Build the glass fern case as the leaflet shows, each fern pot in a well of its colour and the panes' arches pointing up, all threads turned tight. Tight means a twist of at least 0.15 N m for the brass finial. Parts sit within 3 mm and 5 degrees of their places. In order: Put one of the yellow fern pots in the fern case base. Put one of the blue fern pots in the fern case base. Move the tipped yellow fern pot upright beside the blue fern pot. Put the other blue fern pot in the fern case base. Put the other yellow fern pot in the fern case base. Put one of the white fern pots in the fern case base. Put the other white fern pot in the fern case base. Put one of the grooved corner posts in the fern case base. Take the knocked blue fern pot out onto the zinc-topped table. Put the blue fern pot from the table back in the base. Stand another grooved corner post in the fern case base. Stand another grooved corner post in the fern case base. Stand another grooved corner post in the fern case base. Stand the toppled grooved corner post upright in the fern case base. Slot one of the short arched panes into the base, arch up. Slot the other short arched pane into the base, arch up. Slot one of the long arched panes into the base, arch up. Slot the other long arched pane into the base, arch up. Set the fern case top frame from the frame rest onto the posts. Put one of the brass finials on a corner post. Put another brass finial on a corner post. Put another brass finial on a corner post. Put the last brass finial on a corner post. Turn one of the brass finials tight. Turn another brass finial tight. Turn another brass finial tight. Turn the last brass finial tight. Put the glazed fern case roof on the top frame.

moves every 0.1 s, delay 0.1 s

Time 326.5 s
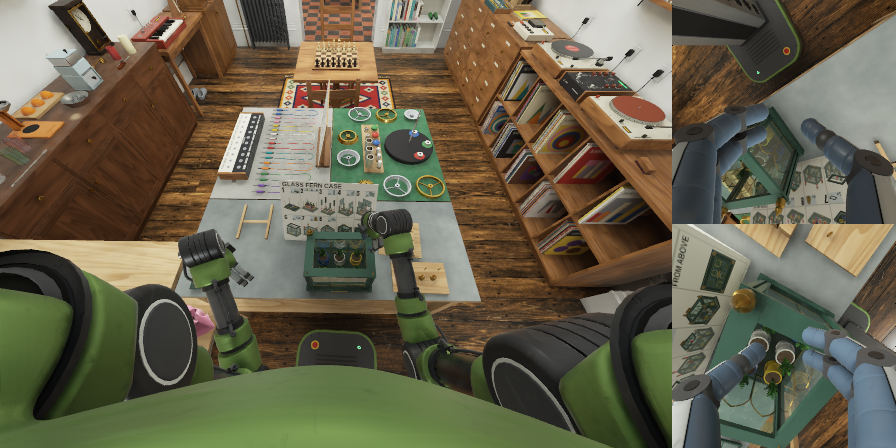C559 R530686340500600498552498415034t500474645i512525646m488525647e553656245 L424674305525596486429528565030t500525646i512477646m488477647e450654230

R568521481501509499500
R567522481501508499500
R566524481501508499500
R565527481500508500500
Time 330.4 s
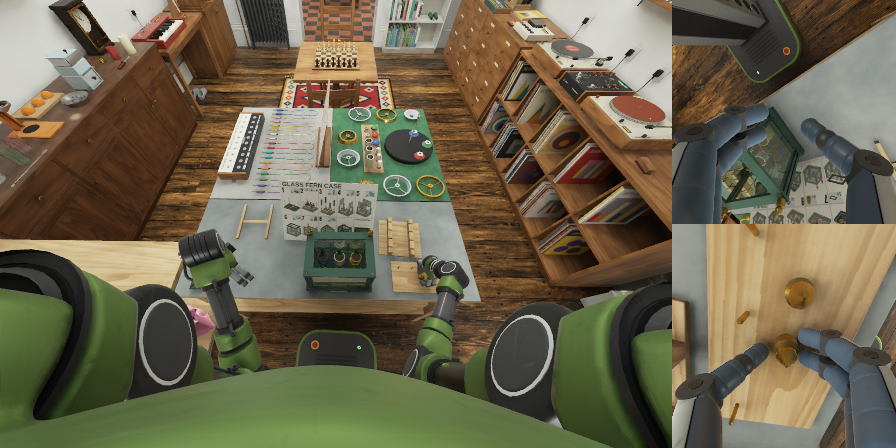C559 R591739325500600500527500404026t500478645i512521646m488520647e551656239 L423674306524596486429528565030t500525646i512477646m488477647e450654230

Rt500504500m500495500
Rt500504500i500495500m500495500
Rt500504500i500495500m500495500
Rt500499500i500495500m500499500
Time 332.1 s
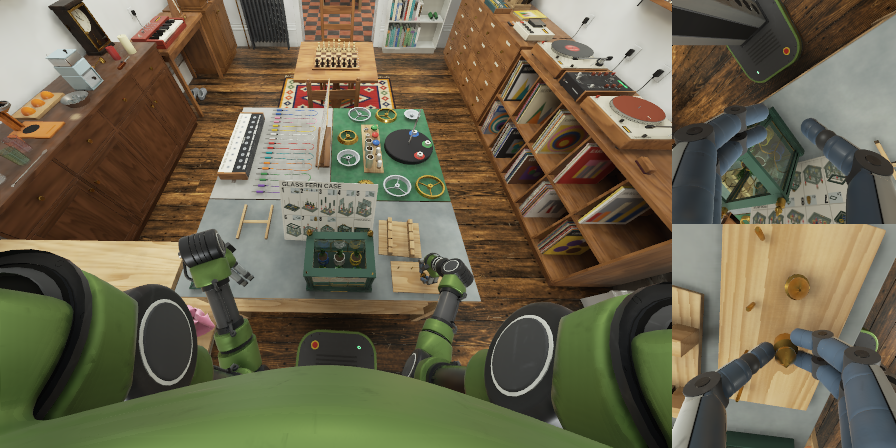C559 R590731324500600500529500404014t500483645i512514646m488514647e550656237 L423674305524596486429528565030t500525646i512477646m488477647e450654230

R466446481500485500500
R460450479500481500500
R453455478499479500500
R449460478499477500500
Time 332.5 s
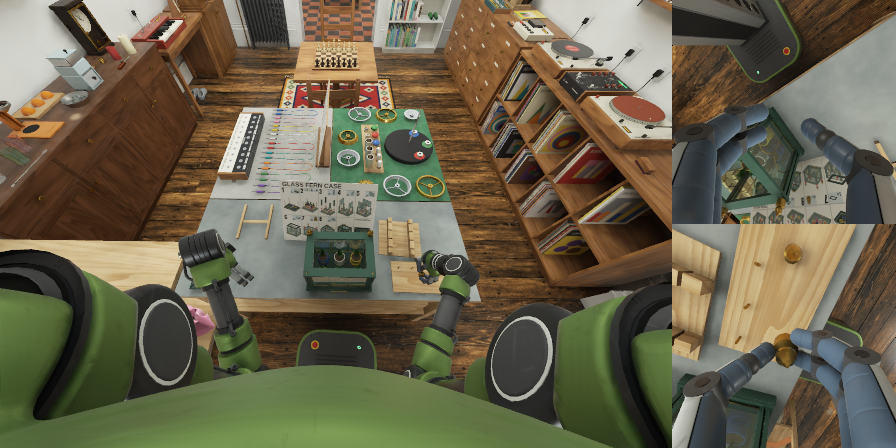C559 R581713319500600500543500410014t500484645i512514646m488514647e545654228 L424674306524596486429528565030t500525646i512477646m488477647e450654230

R445464479499476500500
R443467480499474500500
R440470481499473500500
R439473483500473500500
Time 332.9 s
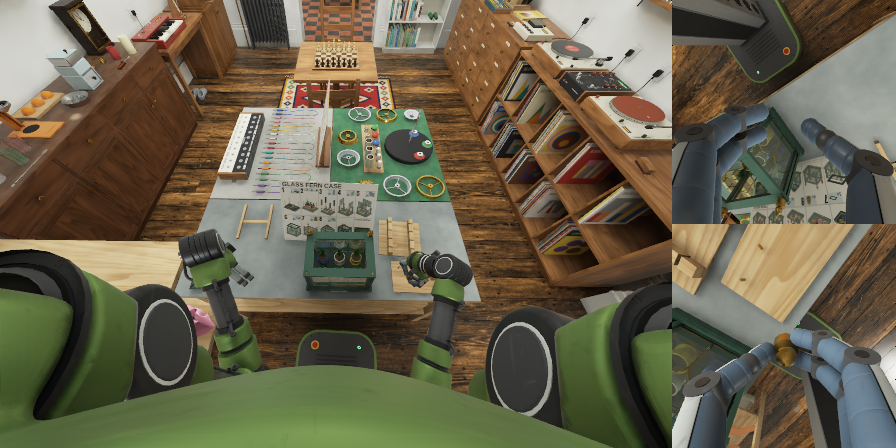C559 R565702313501600500562499422014t500484645i512514646m488514647e545652218 L424674306524596486429528565030t500525646i512477646m488477647e450654230

R437476485500472501500
R436478487499472501500
R434480490499471501500
R434481492499471500500
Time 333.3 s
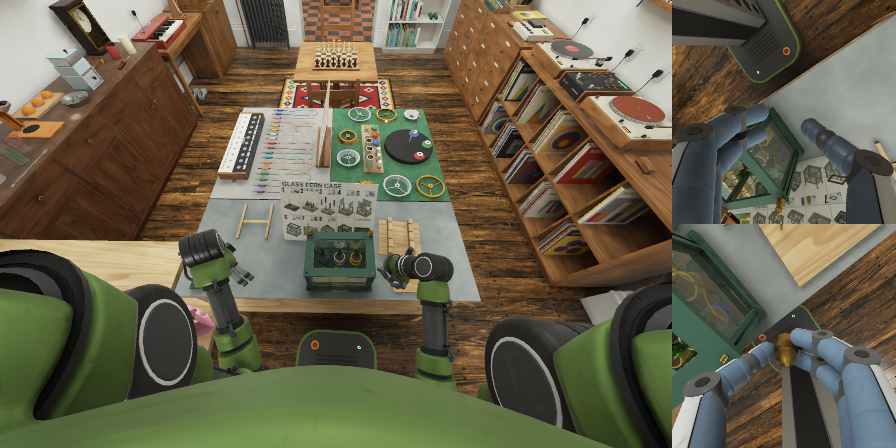C559 R543692307502600500586498448014t500484645i512514646m488514647e552651214 L424674306524596486429528565030t500525646i512477646m488477647e450654230

R433483495500471500500 L500500500
R432485498500471501500
R431487500499471501500
R430488502499471501500
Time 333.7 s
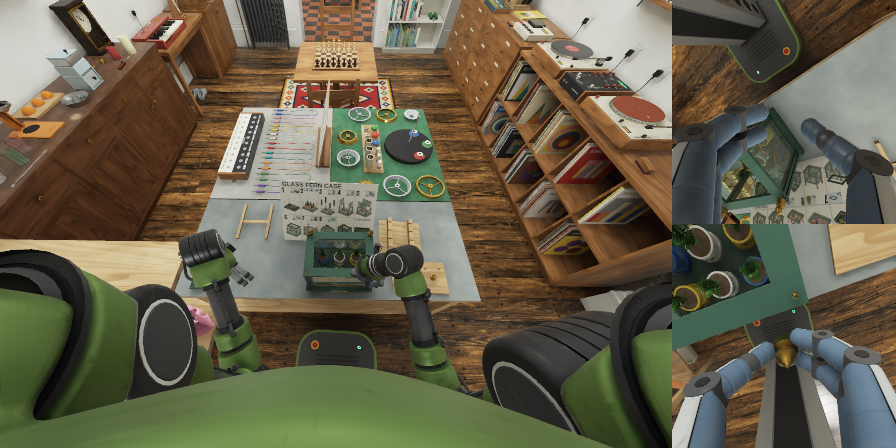C559 R521686305504600501598497479014t500484645i512514646m488514647e559653222 L423674306524596486429528565030t500525646i512477646m488477647e450654230

R430490504499471500500
R430492507499471500500
R431496510499471500500
R432500512499472501500
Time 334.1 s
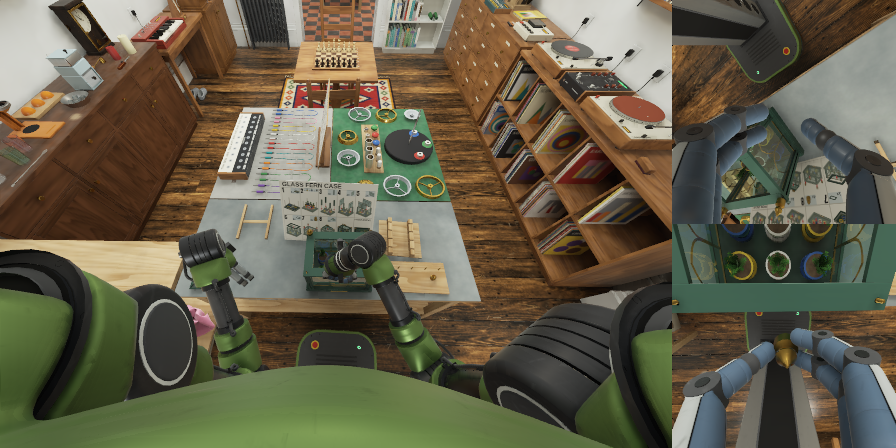C559 R498682306504600501599496512014t500484645i512514646m488514647e556656239 L424674306524596486429528565030t500525646i512477646m488477647e450654230

R438506514499474501500
R447511514500478501500
R463517510500485501500
R479519506500491501500
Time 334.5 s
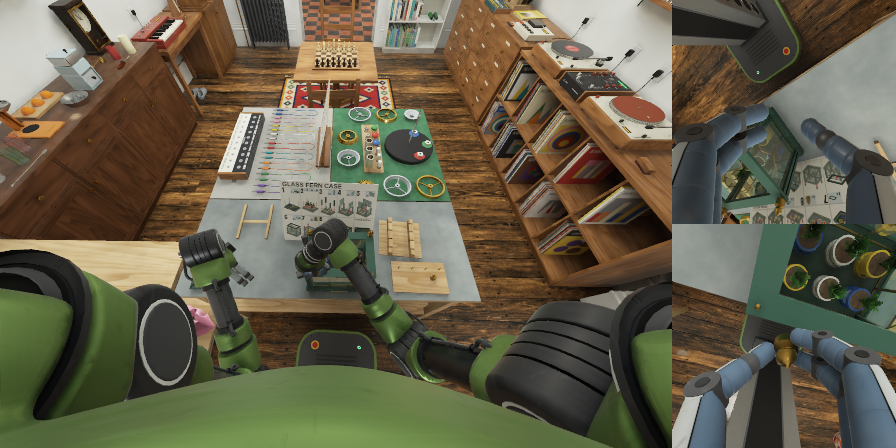C559 R478684311504600501591496541014t500484645i512514646m488514647e544655254 L424674306524596486429528565030t500525646i512477646m488477647e450654230

R491514501
R498507500
hold
hold
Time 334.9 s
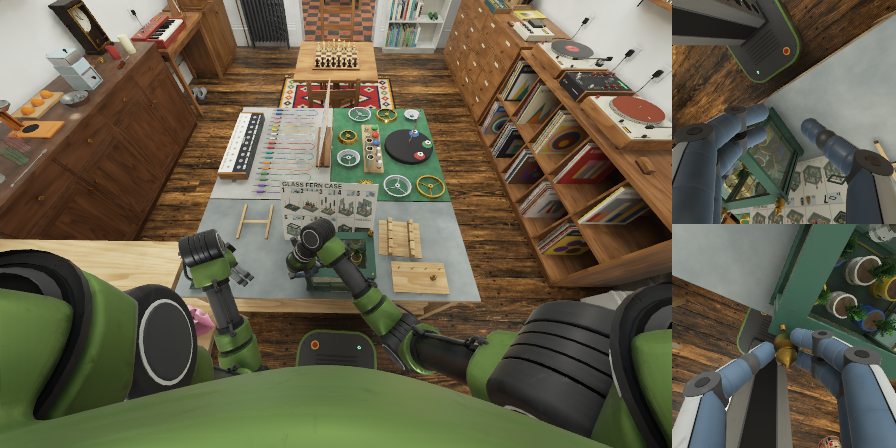C559 R472689312504600501588496548014t500484645i512514646m488514647e541654257 L424674305524596486429528565030t500525646i512477646m488477647e450654230

hold
hold
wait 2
R502499498
hold
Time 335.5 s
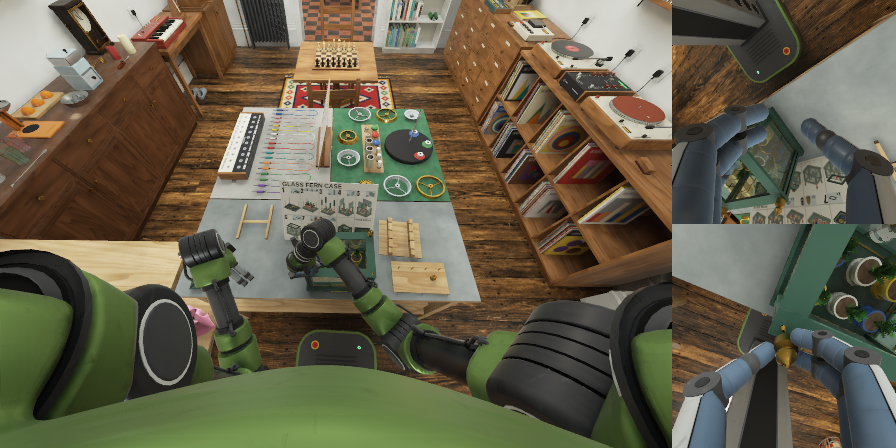C559 R472689313503600502588496548014t500484645i512514646m488514647e541654257 L424674306524596486429528565030t500525646i512477646m488477647e450654230

hold
hold
hold
R497501504
R495503507499500500500
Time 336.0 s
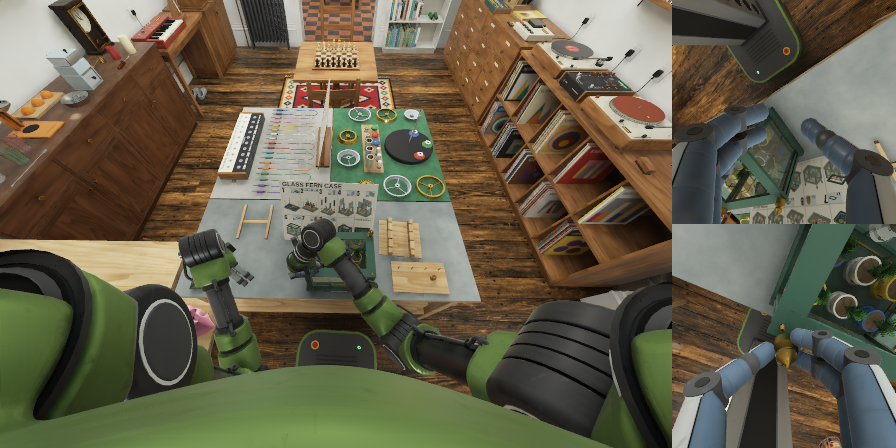C559 R472689312503600501588497548014t500484645i512514646m488514647e541654257 L424674306524596486429528565030t500525646i512477646m488477647e450654230

R495504507
R498504504
R500503501
R501503499
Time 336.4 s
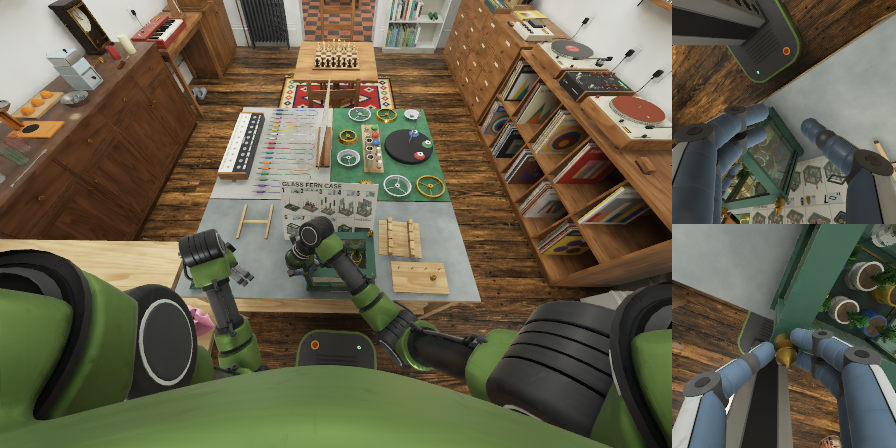C559 R471691315503600500588497548014t500484645i512514646m488514647e539653259 L424674306524596486429528565030t500525646i512477646m488477647e450654230

R501504498
R501504498
hold
hold
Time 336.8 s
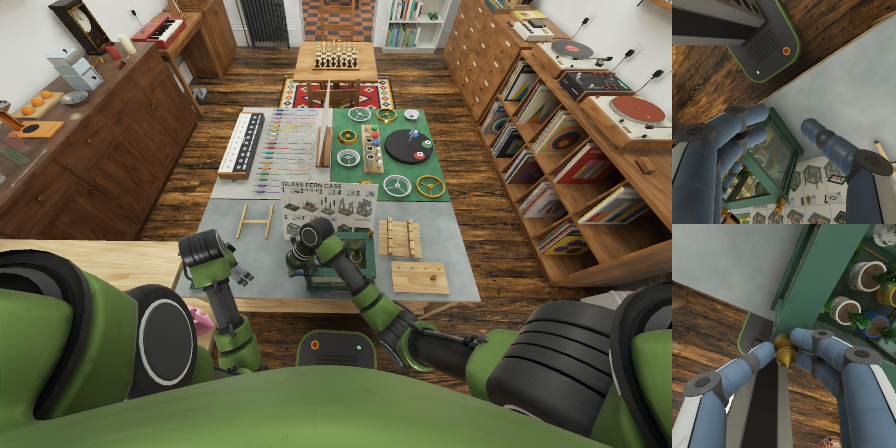C559 R471692315503600500588497548014t500484645i512514646m488514647e539653259 L424674306524596486429528565030t500525646i512477646m488477647e450654230

hold
R501501499
R501502499
R501503499
R500503499500502500500
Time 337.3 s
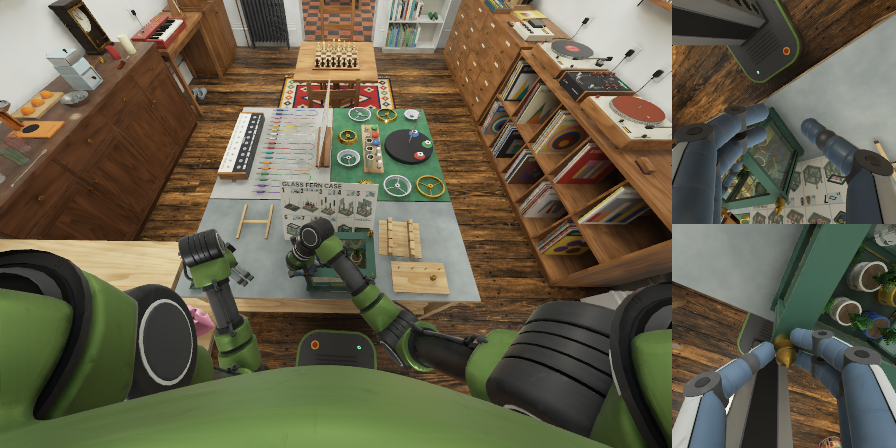C559 R471692315503600501588497548014t500484645i512514646m488514647e540653259 L424674306524596486429528565030t500525646i512477646m488477647e450654230

R500502499500514500500
R500501499500528500500
R500500499500540501500t500506498m500493497
R500500499500544501500
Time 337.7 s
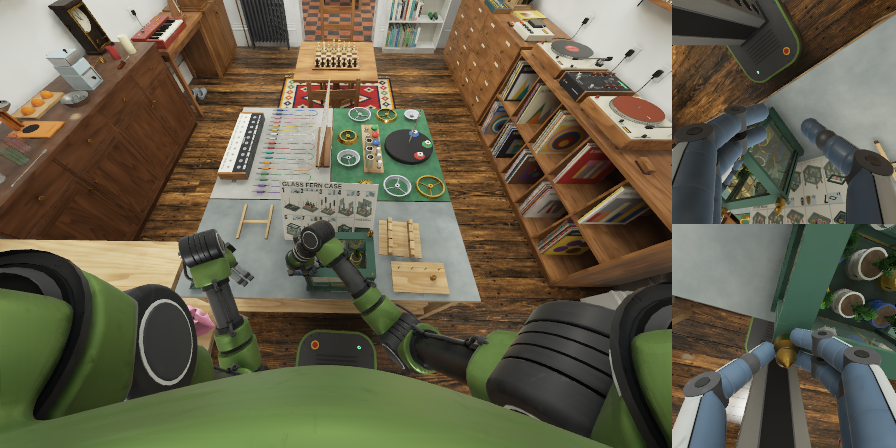C559 R470693315504600500595497531013t500484644i512514646m488514647e540654257 L424674306524596486429528565030t500525646i512477646m488477647e450654230

R500500500501546501500
R500500500501545500500
R500500500501545500500
R500500500501543500500
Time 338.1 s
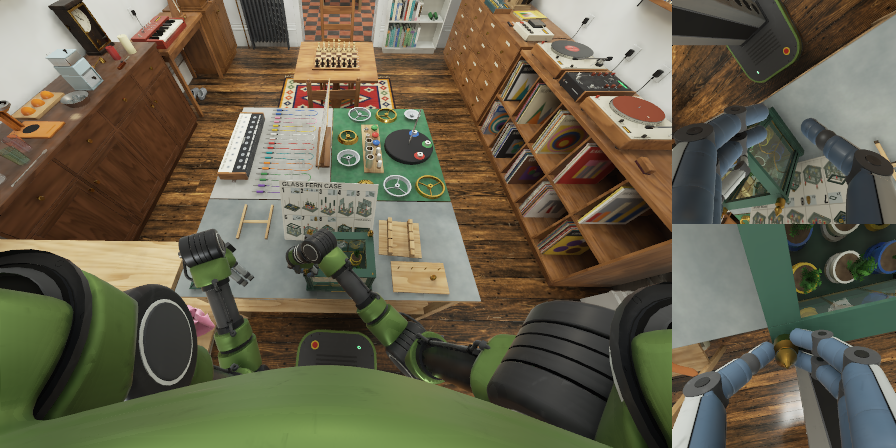C559 R470693315503600498598497480013t500484645i512514646m488513646e544655252 L424674306524596486429528565030t500525646i512477646m488477647e450654230

R499499500501531501500
hold
hold
R500500499500501500500
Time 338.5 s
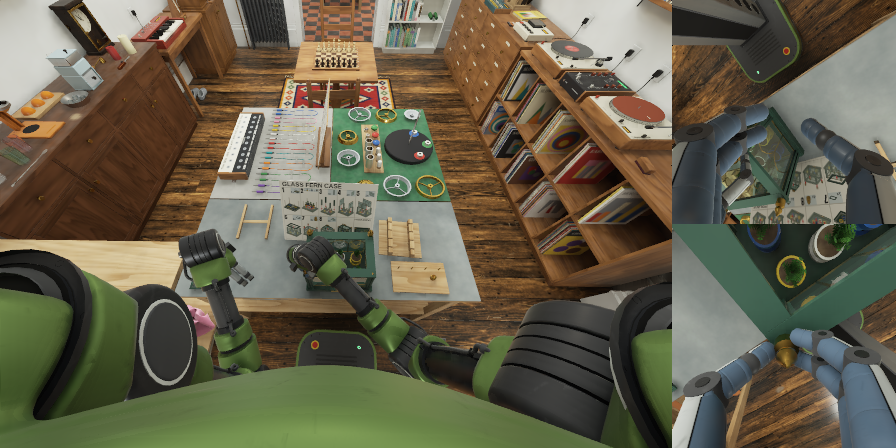C559 R470693315502600498586497449013t500484644i512514646m488514646e546655250 L424674306524596486429528565030t500525646i512477646m488477647e450654230

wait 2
R500499499t500503499i500497499m500496499
Rt500500501i500499500m500500501
Rt500498500i500502500m500502500
R500500499t500497500i500503500m500503500
R500500499t500496499i500504499m500504499
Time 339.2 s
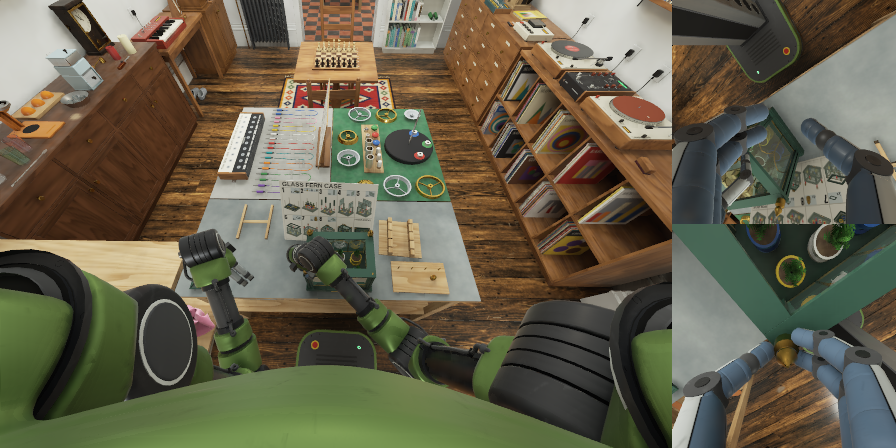C559 R470693315502600498586497448016t500482645i512516646m488515647e546655250 L424674306524596486429528565030t500525646i512477646m488477647e450654230

R500498499t500493500i500508500m500510500
R500490499i500508500m500510499
R501479499t500495501m500506500
R504465499500501500500
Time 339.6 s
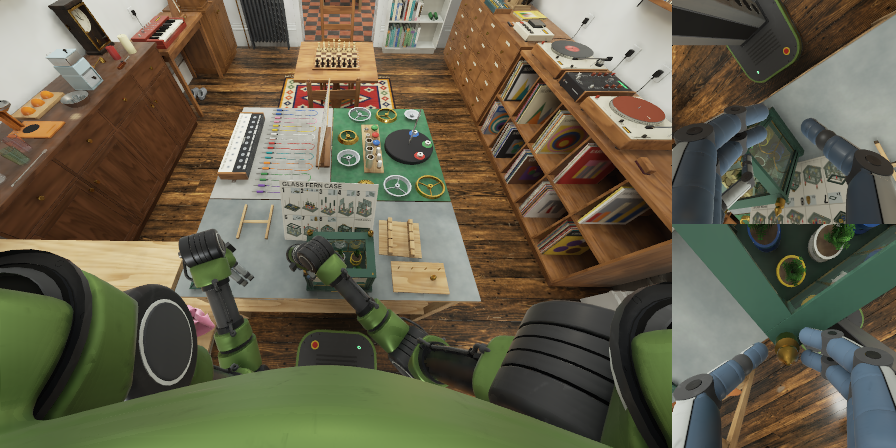C559 R470692315502600498586497448031t500476645i512523646m488524646e546655250 L424674306524596486429528565030t500525646i512477646m488477647e450654230

R510456499500502500500
R528457501500504500500
R546466502500507500500
R562481502500510500500
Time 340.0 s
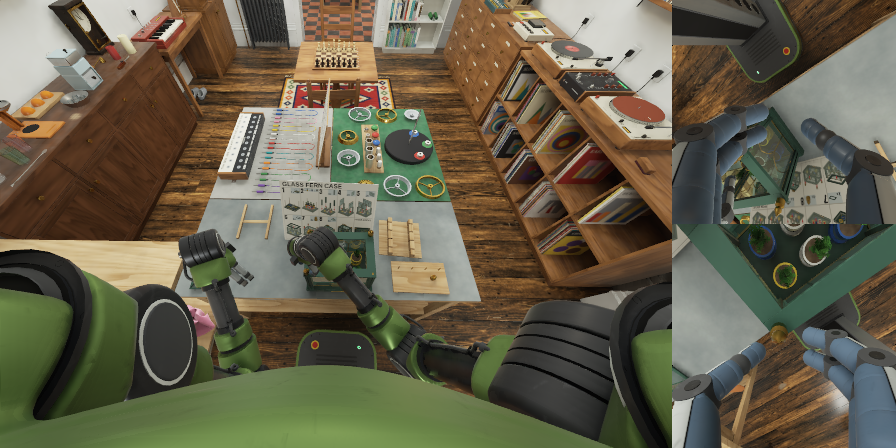C559 R475679316501600498584498446034t500474645i512525646m488525646e545655251 L424674306525596486429528565030t500525646i512477646m488477647e450654230

R569494502500511500500
R572505502500511499500
R572512503500511499500
R570516503501511499500
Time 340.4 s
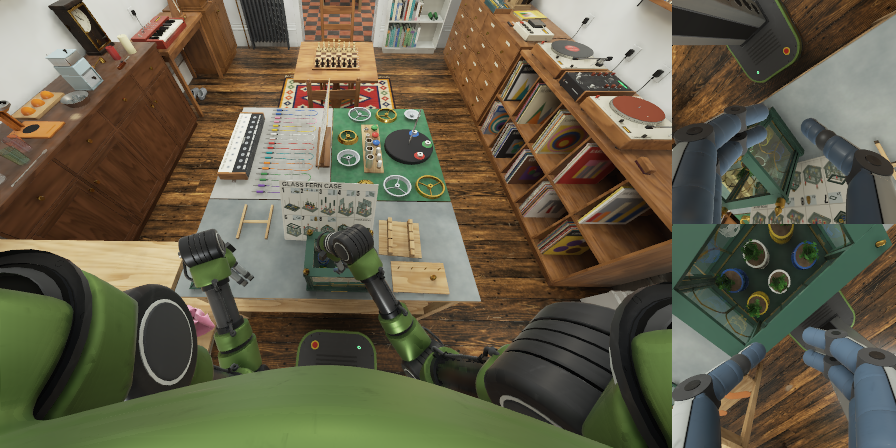C559 R497677317501600498577498436034t500474645i512525646m488525646e553656243 L424674306525596486429528565030t500525646i512477646m488477647e450654230

R569519503501511499500
R569521503501511499500
R569523503501511499500
R568524503501511500500
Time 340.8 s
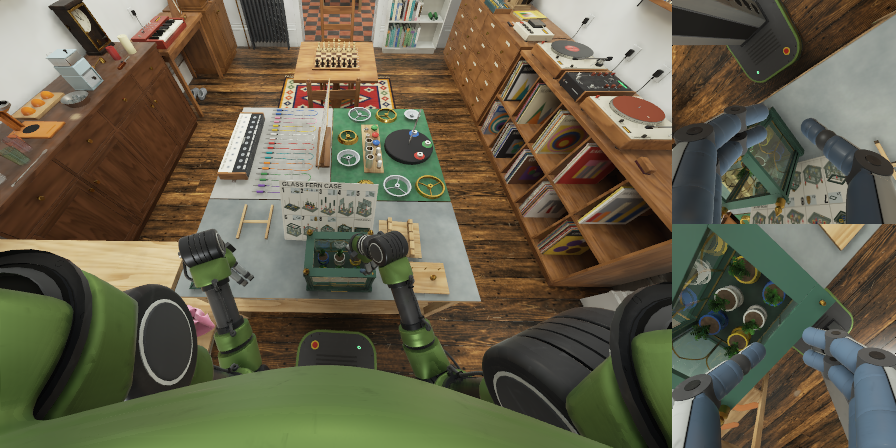C559 R520683319500600498568498427034t500474645i512525646m488525646e558655231 L424674306525596486429528565030t500525646i512477646m488477647e450654230

R568525503501511500500
R567526503500511499500
R567527503500511499500
R567528503500511499500
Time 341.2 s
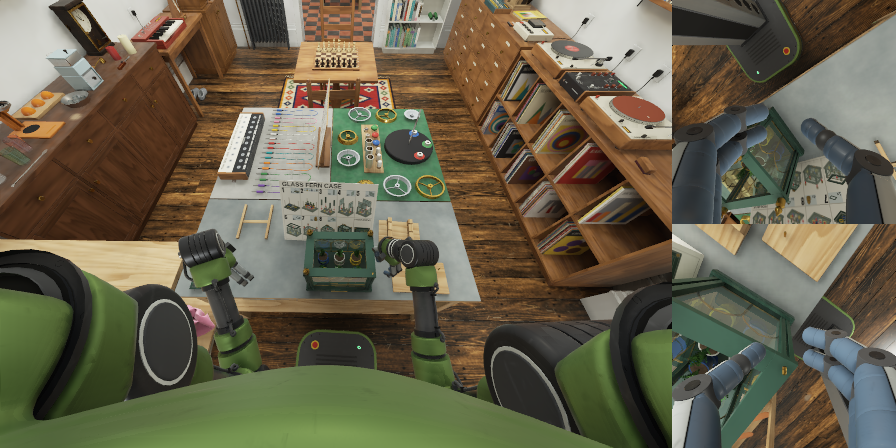C559 R542691320500600498558499419034t500474645i512525646m488525646e554654223 L423674306524596486429528565030t500525646i512477646m488477647e450654230

R567529503501511499500
R567529503501511499500
R566530503501511499500
R566530503501511499500
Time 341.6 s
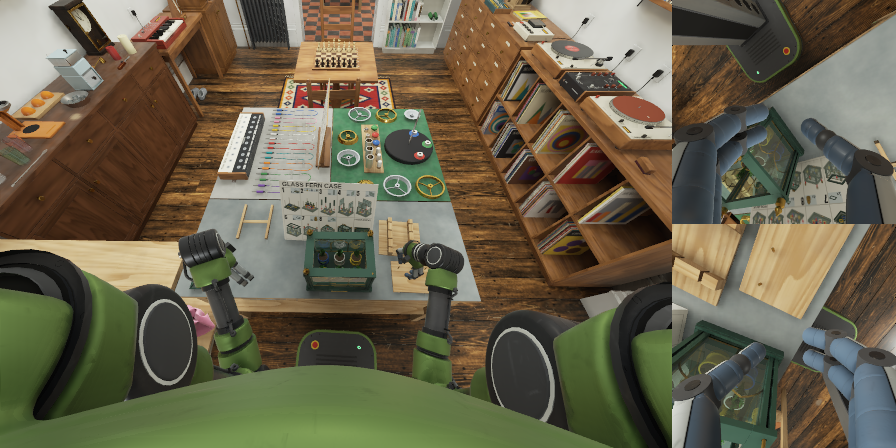C559 R562699321499600499549499413034t500474645i512525646m488525646e548654224 L424674306524596486429528565030t500525646i512477646m488477647e450654230

R566531504501510499500
R565532504500510499500
R564533504500510499500
R560533503500510499500
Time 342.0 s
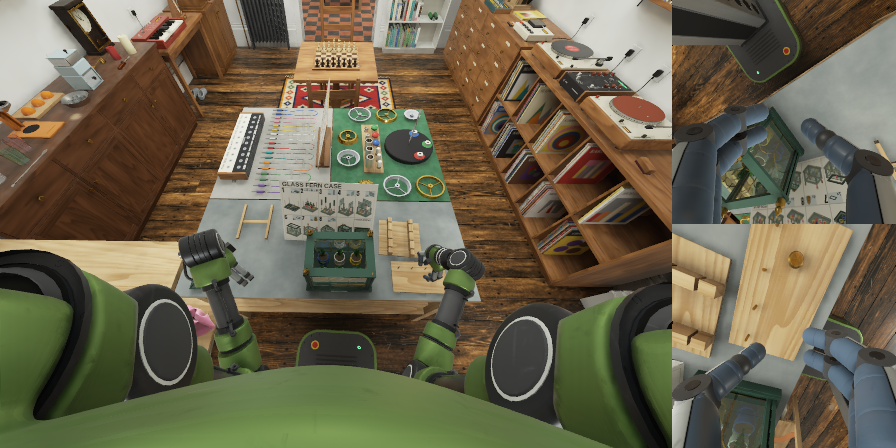C559 R586711323499600499537500407034t500474645i512525646m488525646e547655232 L424674306524596486429528565030t500525646i512477646m488477647e450654230

R554533502500509499500
R539532502
R523529501500504499500
R509520500
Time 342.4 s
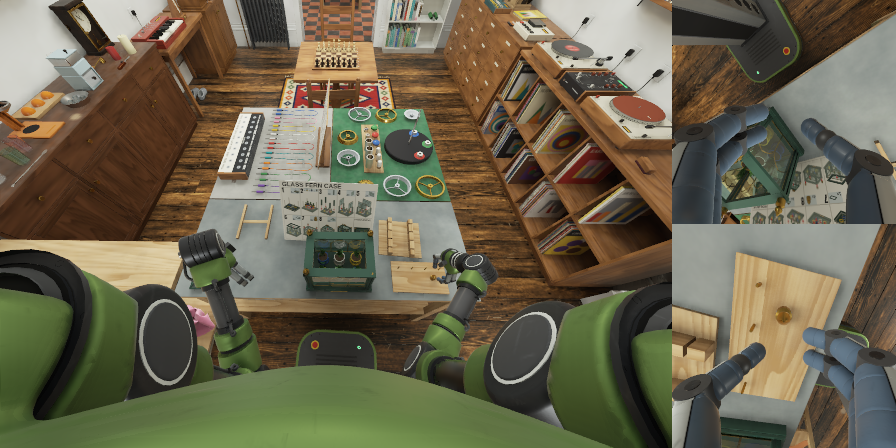C559 R601720324499600499529500404034t500474645i512525646m488525646e552656241 L423674306524596486429528565030t500525646i512477646m488477647e450654230

hold
hold
hold
hold
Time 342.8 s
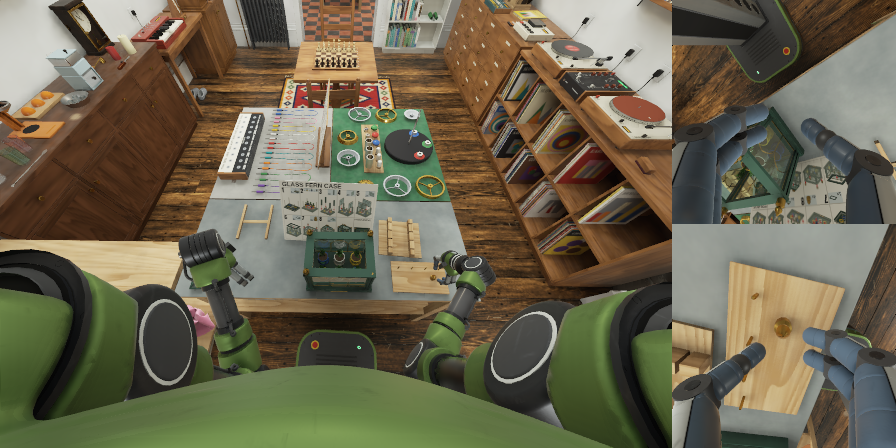C559 R604726324500600499527499404034t500474645i512525646m488525646e553656243 L423674306524596486429528565030t500525646i512477646m488477647e450654230

hold
R500508500
R500517501
R500526501
R500530501
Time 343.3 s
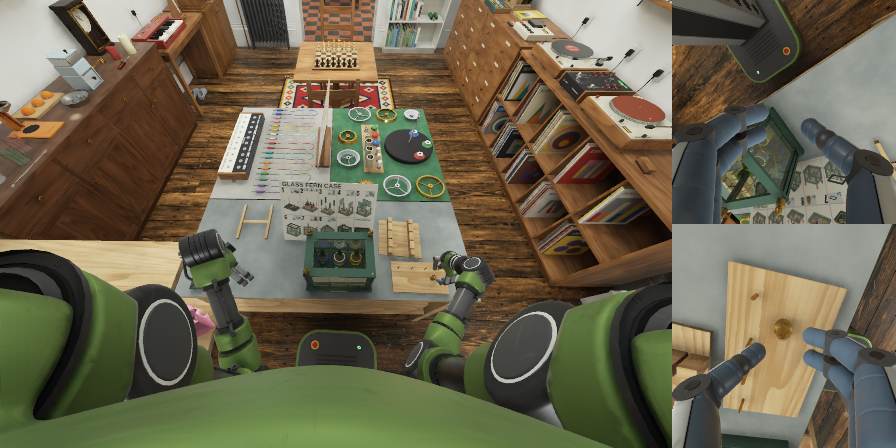C559 R604728324500600499527499404034t500474645i512525646m488525646e554656243 L423674306524596486429528565030t500525646i512477646m488477647e450654230

R500529500501500500500
R500524500
R500515499
hold
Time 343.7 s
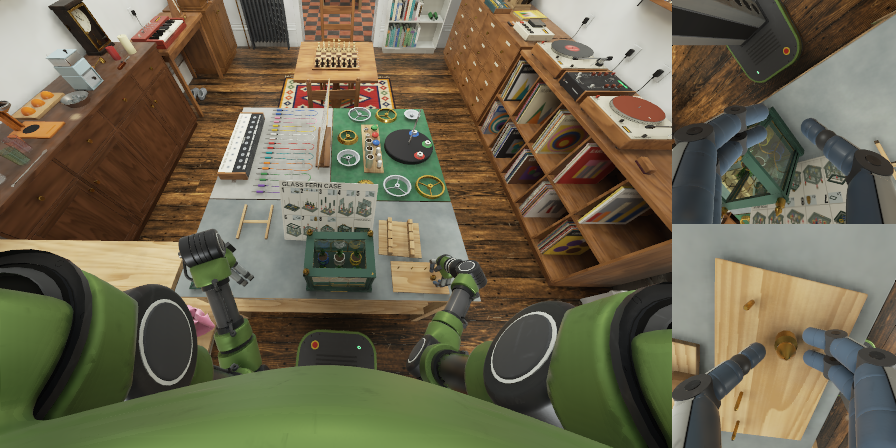C559 R604737325500600500527500404034t500474645i512525646m488525646e556656245 L423674306524596486429528565030t500525646i512477646m488477647e450654230

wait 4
R499499499
hold
hold
Rt500505500i500496500m500496500
hold
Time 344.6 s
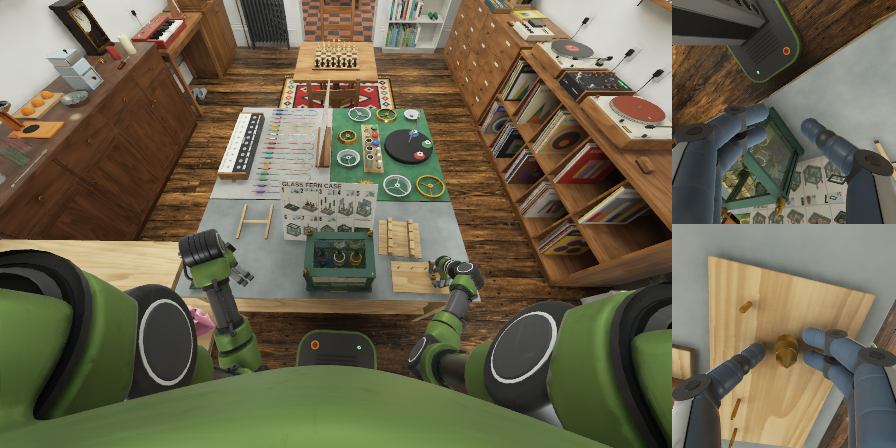C559 R604739325500600500527500404034t500474645i512525646m488525646e556656245 L423674306524596486429528565030t500525646i512477646m488477647e450654230

Rt500505500m500496500
Rt500505500i500496500m500496500
Rt500505500i500496500m500496500
Rt500505500i500496500m500496500
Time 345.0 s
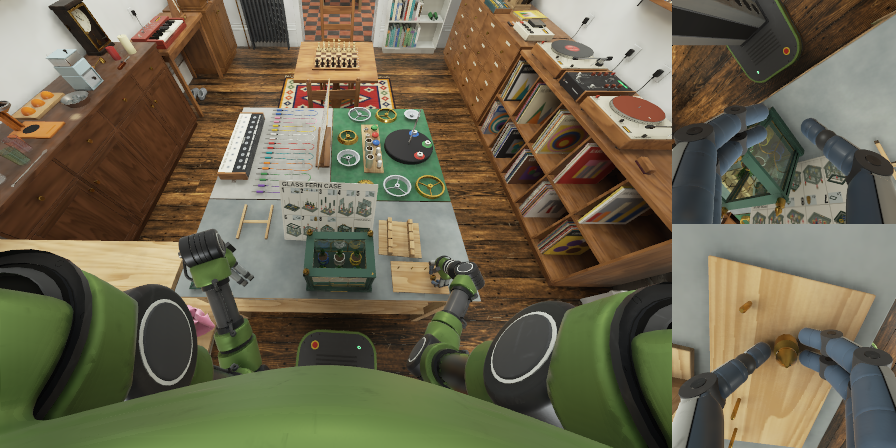C559 R604739325500600500527500404024t500480645i512521646m488521646e556656245 L423674306524596486429528565030t500525646i512477646m488477647e450654230

Rt500505500i500496500m500496500
Rt500505500i500496500m500496500
Rt500500499i500496500m500501500
Rt500502499i500499500m500499500
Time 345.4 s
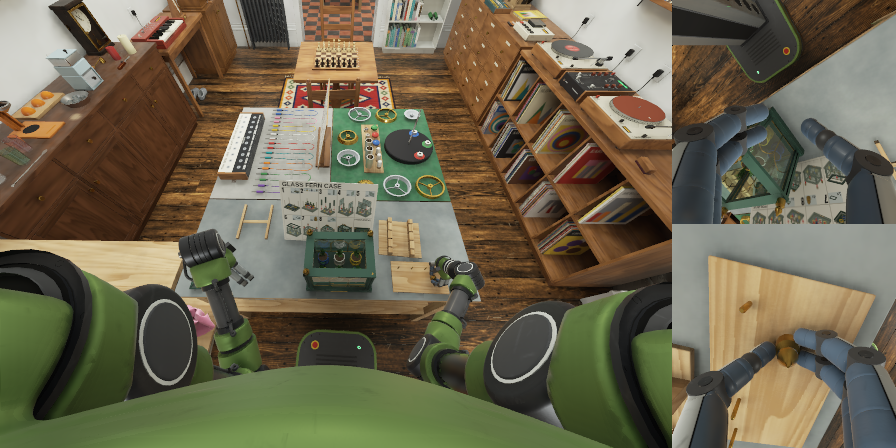C559 R604739325500600500527500404016t500484646i512517646m488517647e556656245 L423674306524596486429528565030t500525646i512477646m488477647e450654230

Rt500506498i500498499m500496499
Rt500508497i500497498m500494498
Rt500507498
Ri500496499m500494498
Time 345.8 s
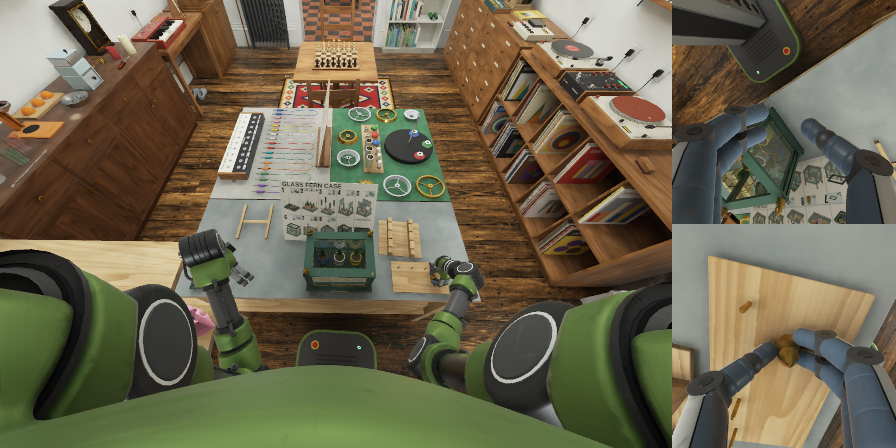C559 R604739325500600500527500404015t500485645i512517646m488517647e556656245 L423674306524596486429528565030t500525646i512477646m488477647e450654230

hold
Ri500495499
hold
Rt500506498m500494498
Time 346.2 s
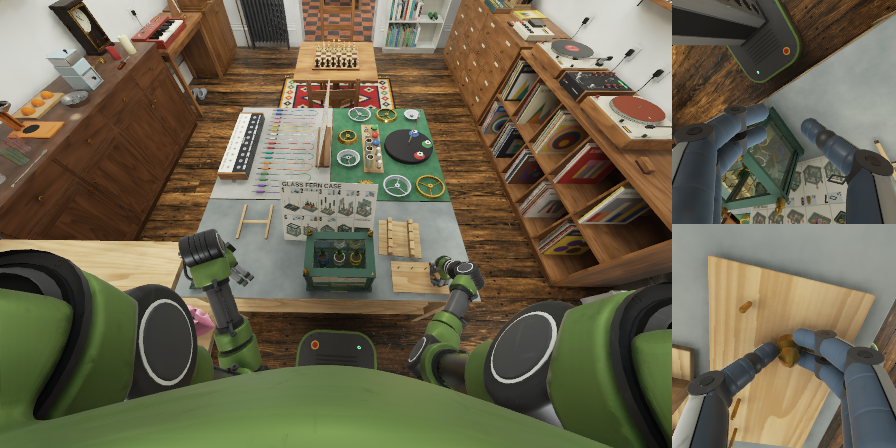C559 R604739325500600500527500404014t500486645i512517646m488517647e556656245 L423674306524596486429528565030t500525646i512477646m488477647e450654230

R499498499
R498491499500499500500
R494483498500498500500m500493498
R485472496500494500500t500507497i500495498
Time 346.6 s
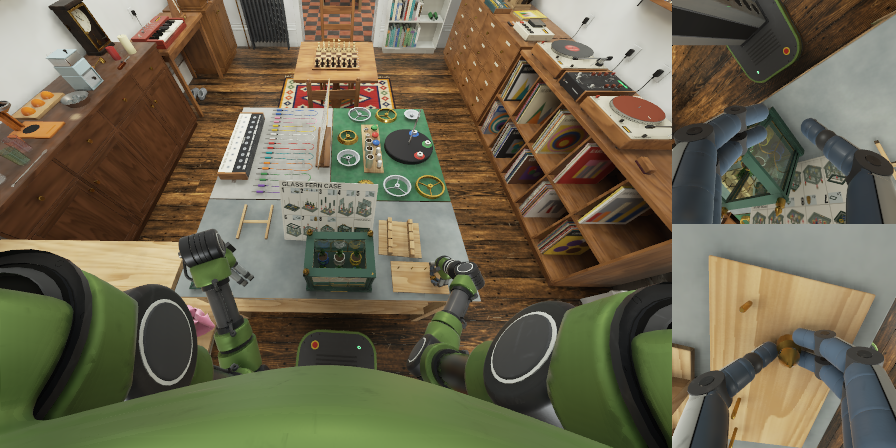C559 R604739325500600500527500404014t500486645i512516646m488517647e556656245 L423674306524596486429528565030t500525646i512477646m488477647e450654230

R473464494500490500500
R461457493500485499500
R452454491499482499500t500507497i500494498
R447454490499479499500m500492497
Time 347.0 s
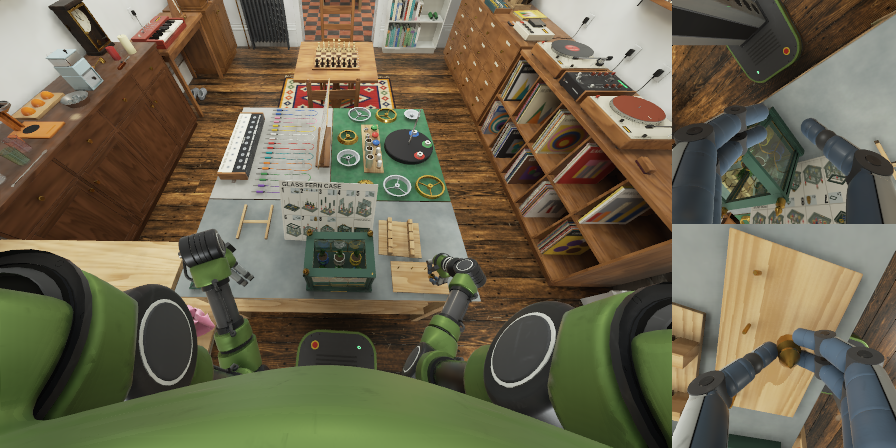C559 R596728323500600500536500407013t500486645i512516646m488517647e551656240 L423674306524596486429528565030t500525646i512477646m488477647e450654230

R445454489499479500500
R444455489499478501500
R444456489499478501500
R444457490499477500500
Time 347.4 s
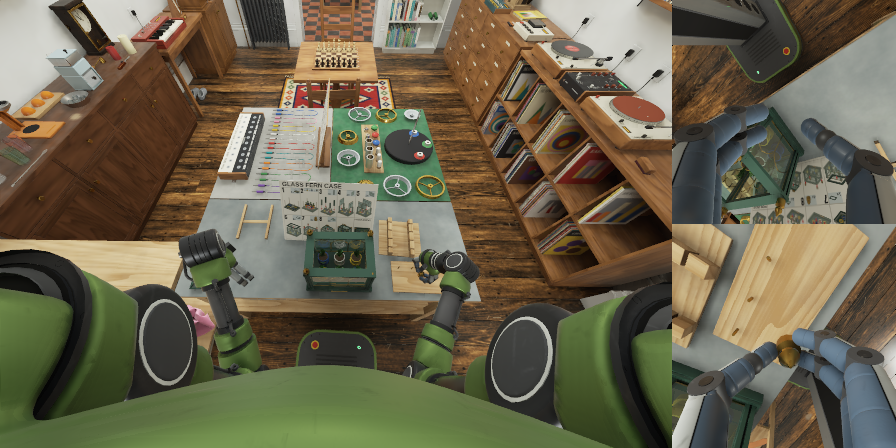C559 R579713320502600499557498418013t500486645i512516646m488516646e547655230 L424674306524596486429528565030t500525646i512477646m488477647e450654230

R443458489499477500500
R441458489499477500500
R440459489499477501500
R439461489499477501500
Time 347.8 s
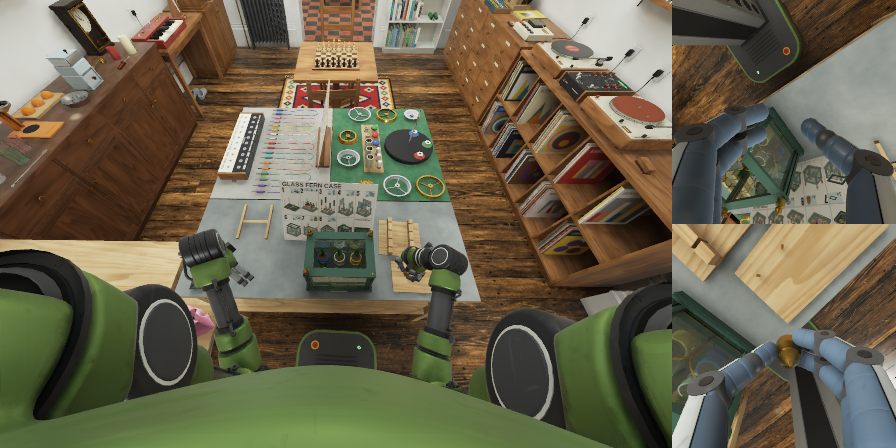C559 R563701317503600499574497433013t500486645i512516646m488516646e548654224 L424674306524596486429528565030t500525646i512477646m488477647e450654230

R439465489499476501500
R440474489499477500500
R444484490499478500500
R458500493499484501500
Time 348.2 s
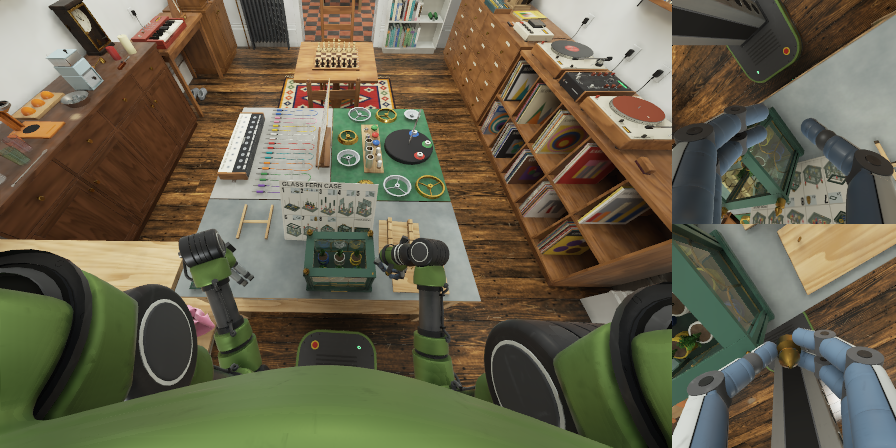C559 R540687313504600499591496458013t500486645i512516646m488516646e553654223 L424674306524596486429528565030t500525646i512477646m488477647e450654230

R475511496499490501500
R489513498
hold
hold
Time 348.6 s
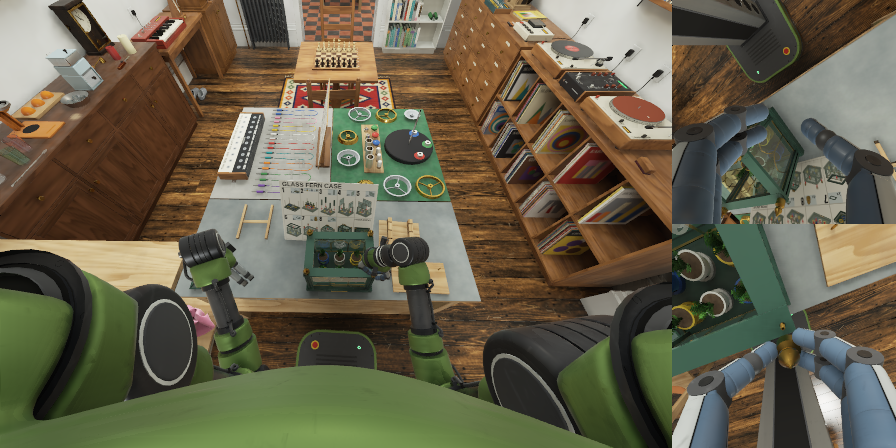C559 R530688312504600499596495472013t500486645i512516646m488516646e556654225 L424674306524596486429528565030t500525646i512477646m488477647e450654230

hold
R500500499
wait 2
R501502505501500500500
R503503510502500500500
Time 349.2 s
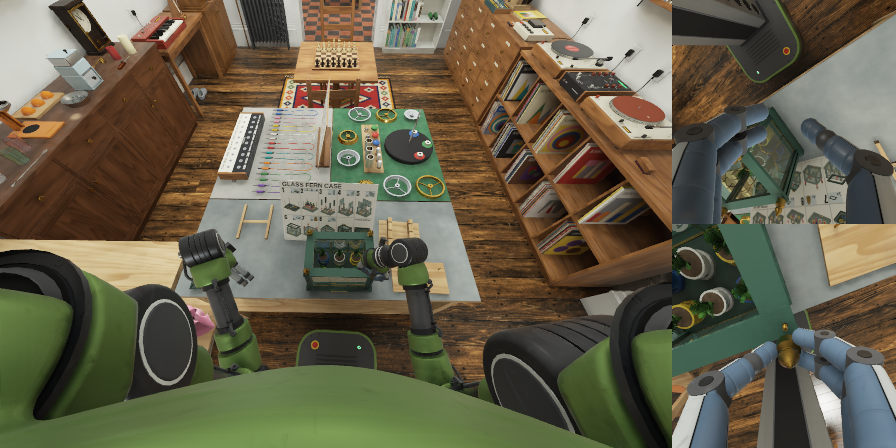C559 R529689311504600498596496472013t500486645i512516646m488516646e556654225 L424674306524596486429528565030t500525646i512477646m488477647e450654230

R503504510
R502504506
R500503502
R500503500
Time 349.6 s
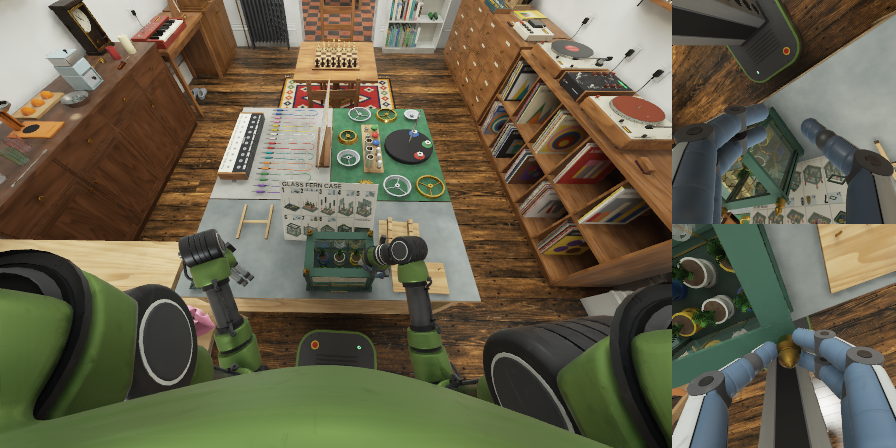C559 R530690314504600500596496472013t500486645i512516646m488516646e555655226 L424674306524596486429528565030t500525646i512477646m488477647e450654230

R500504499
R500504499
R500503499
R500501499
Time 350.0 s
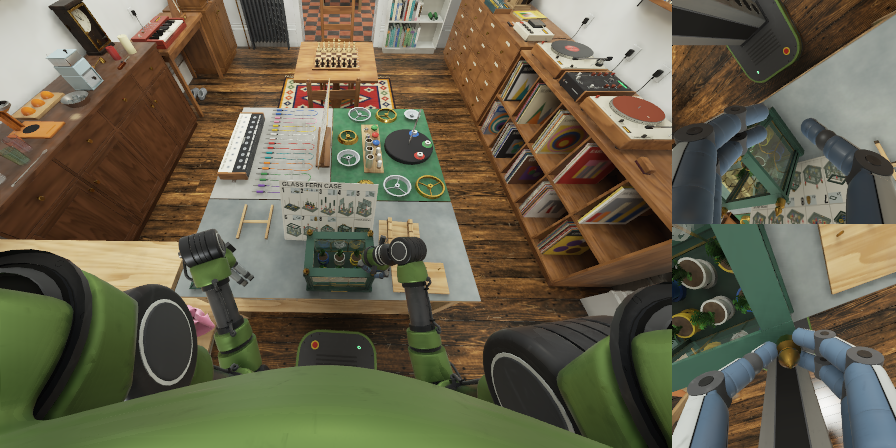C559 R530692315504600500596496472013t500486645i512516646m488516646e555655226 L424674306524596486429528565030t500525646i512477646m488477647e450654230

hold
hold
R500501499
R500502499
R500503499
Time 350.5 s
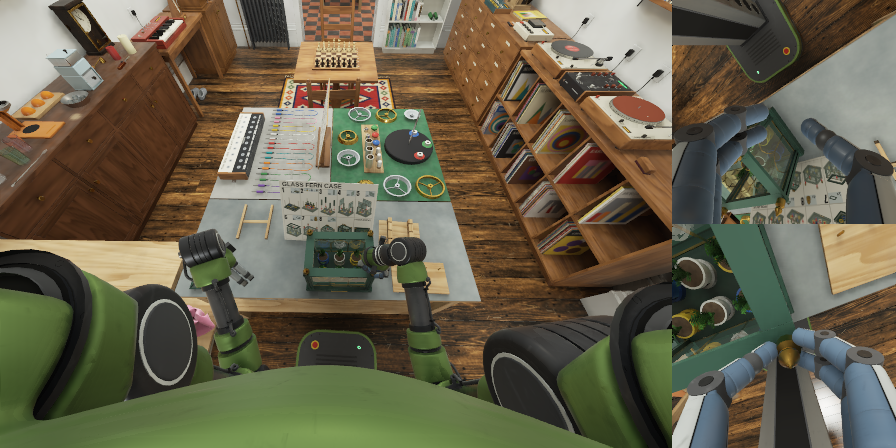C559 R530692315504600500596496472013t500486645i512516646m488516646e556655226 L424674306524596486429528565030t500525646i512477646m488477647e450654230

R500503499501502500500
R500502500501515500500t500506499i500494498
R500500500500530500500
R501500501500542500500
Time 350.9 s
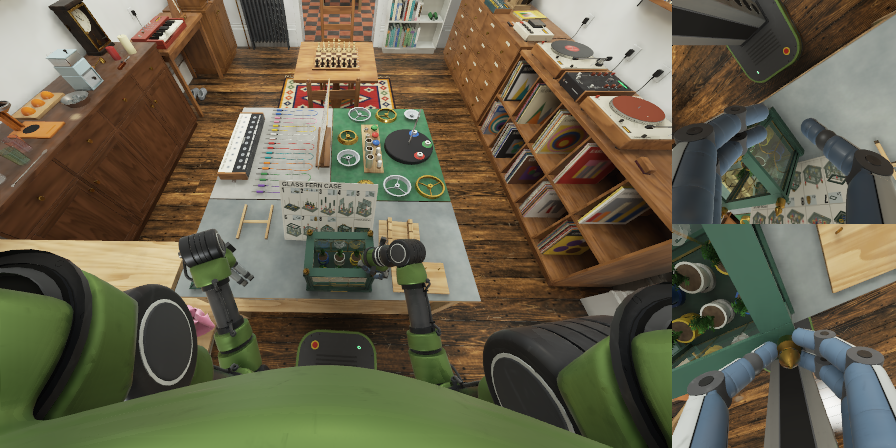C559 R530693315504600500593496464013t500486645i512516646m488517646e556654225 L423674306524596486429528565030t500525646i512477646m488477647e450654230

R501500501500547500500
R501501501500549500500
R501500501501546500500
R500500501501533500500
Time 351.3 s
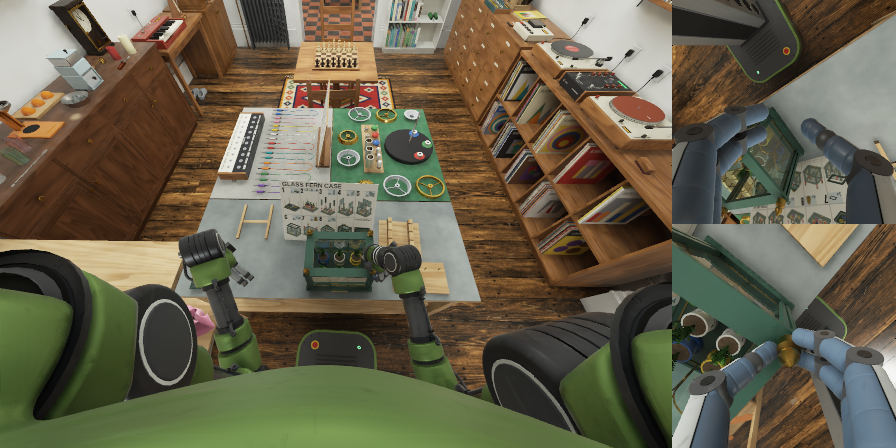C559 R530693315504600497568496427013t500486646i512516646m488516646e558653221 L424674306524596486429528565030t500525646i512477646m488477647e450654230

R500500501501518500500
hold
hold
hold
